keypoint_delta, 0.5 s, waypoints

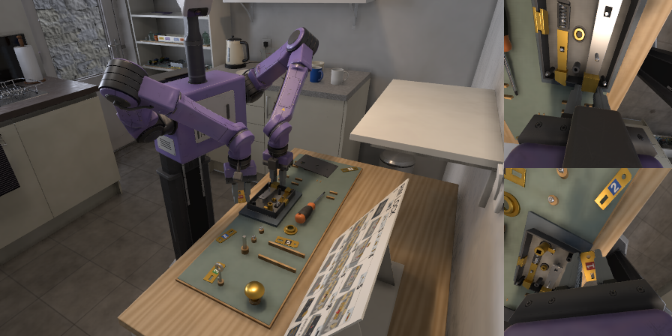R -50 605 858, 0 100 0, -99 0 -16, 26. L 76 632 989, 2 100 4, -86 0 51, 24. Base. Camera 679, -1 50 87, 100 3 0

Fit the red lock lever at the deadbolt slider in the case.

R500500500489500498509500501 L492486488524496519505497530 B500500500
